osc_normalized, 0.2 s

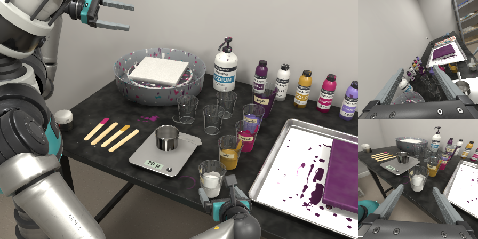R 461 -119 84, 16 90 -41, 98 -18 0, 80. L 328 376 397, 93 -33 -14, -36 -84 -40, 80. Camera 142 -762 783, 25 79 -56, 96 -29 2

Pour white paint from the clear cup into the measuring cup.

[0.018, 0.109, -0.054, 0.000, 0.000, 0.000, -1.00, 0.000, 0.000, 0.000, 0.000, 0.000, 0.000, -1.00]
